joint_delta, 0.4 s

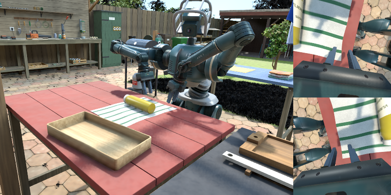R joints 106 50 -103 138 -84 64 -3, 299 -93 846, 2 31 -95, 100 -1 2, 36. L joints -43 146 44 138 112 -36 168, 294 87 842, 0 -31 -95, -100 1 0, 36. Torso joints 253. Base. Camera 1217 791 1222, -68 -66 -31, -71 71 4

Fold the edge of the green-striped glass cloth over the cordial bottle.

R497502497503496499500500
